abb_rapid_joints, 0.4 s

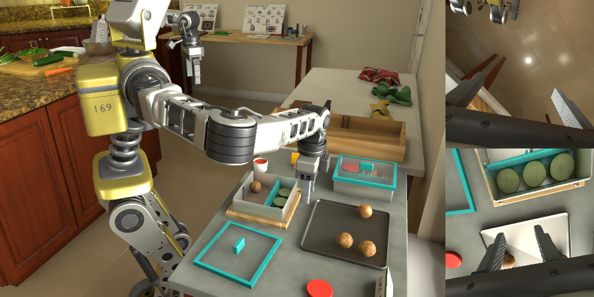R joints 94 75 -105 107 -92 79 -106, 397 -372 99, 0 0 -100, 68 74 0, 47. L joints 0 110 17 136 -64 87 -132, 274 296 250, 0 0 -100, 0 100 0, 110. Torso joints 424. Base. Camera -46 -1061 637, 27 85 -45, 95 -32 -4
T_ROB_R: MoveAbsJ [94.3,75.1,-104.7,106.8,-91.8,79.5,-105.8], vmax, fine, tool0;
T_ROB_R: g_MoveTo 46.9;
T_ROB_L: MoveAbsJ [0.1,110.3,16.9,136.1,-63.9,86.6,-131.6], vmax, fine, tool0;
T_ROB_L: g_MoveTo 110.0;
Set_torso [424.2];
Set_base [0.0,0.0,0.0];

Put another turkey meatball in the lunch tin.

T_ROB_R: MoveAbsJ [91.7,74.4,-103.0,87.4,-89.1,78.5,-124.7], vmax, fine, tool0;
T_ROB_L: MoveAbsJ [0.1,110.4,17.0,136.1,-63.9,86.5,-131.6], vmax, fine, tool0;
Set_base [-0.3,-0.1,0.0];
